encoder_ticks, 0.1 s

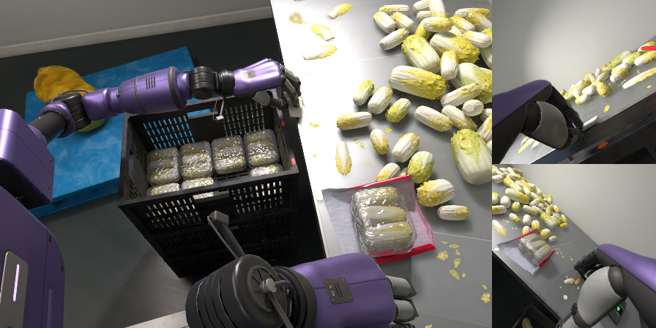R joints 105 27 -80 119 68 -99 88, 662 -66 1114, 0 0 -100, 100 0 0, 168, tips 26 -19 216, 37 182 218, 7 183 219, -22 184 213, -49 181 180. L joints 2 59 1 103 41 -25 19, 830 685 849, 57 -3 -82, -82 3 -57, 0, tips 27 -67 218, 37 -93 220, 7 -95 220, -22 -92 213, -48 -95 191. Torso joints 410. Camera 540 -202 1822, 5 57 -82, 96 -25 -11
3247,2354,1139,3401,2824,921,3051,168,26,-19,216,37,182,218,7,183,219,-22,184,213,-49,181,180,2068,2714,2065,3224,2512,1769,2269,0,27,-67,218,37,-93,220,7,-95,220,-22,-92,213,-48,-95,191,410

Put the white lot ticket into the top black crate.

3247,2354,1139,3401,2824,921,3051,168,26,-18,216,37,182,218,7,183,219,-22,184,213,-49,181,180,2066,2713,2066,3225,2511,1768,2269,0,28,-83,212,36,-82,216,7,-92,218,-22,-88,213,-48,-92,191,410
